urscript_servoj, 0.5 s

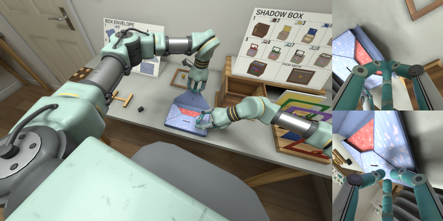R joints 75 26 -97 95 -88 54 -4, 442 48 44, -19 65 -74, -73 -59 -33, 11, tips 0 -14 146, 12 7 146, -12 6 147. L joints 87 25 -91 80 -127 105 32, 581 138 110, 3 1 -100, 98 18 3, 0, tips 0 7 146, 6 -4 146, -5 -4 146. Torso joints 356. Base. Head 29 53. Camera 92 35 582, 52 29 -81, 48 -88 0
servoj([1.3022, 0.4601, -1.6867, 1.6661, -1.5304, 0.9361, -0.0748]) # right
rq_move(235) # right
set_thumb([0.000, -0.014, 0.146]) # right
set_index([0.012, 0.007, 0.146]) # right
set_middle([-0.012, 0.006, 0.147]) # right
servoj([1.5240, 0.4362, -1.5903, 1.3891, -2.2187, 1.8313, 0.5604]) # left
rq_move(255) # left
set_thumb([0.000, 0.007, 0.146]) # left
set_index([0.006, -0.004, 0.146]) # left
set_middle([-0.005, -0.004, 0.146]) # left
set_torso([0.356])
set_base([0.000, 0.000, 0.0000])
set_head([0.5006, 0.9317])

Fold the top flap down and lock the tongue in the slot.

servoj([1.3011, 0.4597, -1.6863, 1.6643, -1.5295, 0.9362, -0.0768]) # right
rq_move(233) # right
set_index([0.013, 0.008, 0.148]) # right
set_middle([-0.012, 0.007, 0.147]) # right
servoj([1.4563, 0.5027, -1.6320, 1.6589, -2.5828, 1.6604, 0.9071]) # left
rq_move(240) # left
set_thumb([0.000, -0.008, 0.137]) # left
set_index([-0.012, 0.007, 0.133]) # left
set_middle([0.013, 0.007, 0.133]) # left
set_base([0.000, 0.000, -0.0002])
